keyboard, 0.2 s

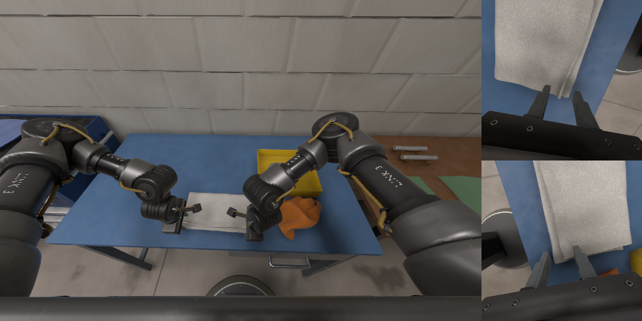R 30 628 222, -17 97 19, 5 -19 98, 40. L -224 627 244, 1 98 18, -3 18 -98, 40. Base. Head 0 48. Camera 1515, 0 74 67, 100 0 0

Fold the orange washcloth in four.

R> d6 r23 s8 k7 e3 L> d9 r23 s5 k6 e1
